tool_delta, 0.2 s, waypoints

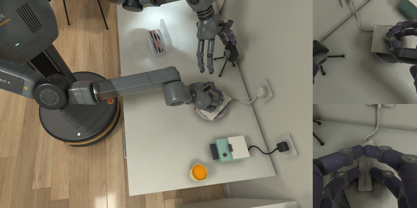R 280 804 399, 77 59 26, 32 0 -95, 0, tips 22 -9 172, 22 6 171, -22 17 175, -22 -18 175. L 269 675 528, 45 82 -35, -62 0 -79, 151, tips 22 92 173, 22 -92 173, -22 -92 173, -22 92 173. Camera 1664, 1 91 41, 100 -1 0

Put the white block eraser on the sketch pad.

R499500500500500500508t500494502i500508503m500497499r500504499 L500500500t500500501i500500500m500500500r500501500
